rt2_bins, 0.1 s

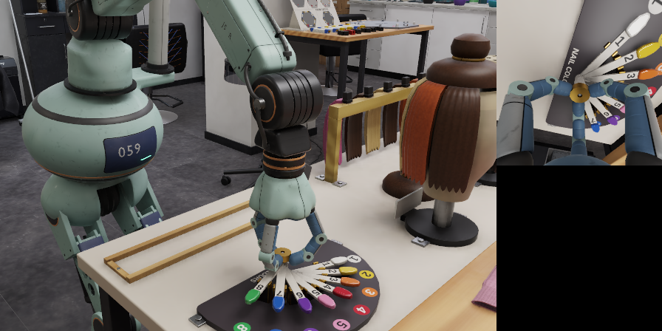R 603 -128 38, 0 0 -100, 97 -22 0, 18, tips 0 -19 132, 14 13 134, -11 5 129. Base. Camera 996 -644 448, -62 70 -36, 74 67 1

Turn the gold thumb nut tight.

0 128 128 128 128 129 87 250 128 128 128 128 128 128 128 128 128 128 128 128
